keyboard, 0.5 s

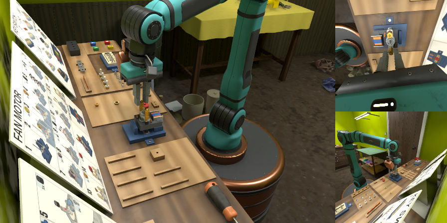R -47 463 717, 0 100 0, -83 0 -56, 17. Camera 565, 4 57 82, 100 -7 0

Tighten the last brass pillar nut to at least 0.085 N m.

> q58
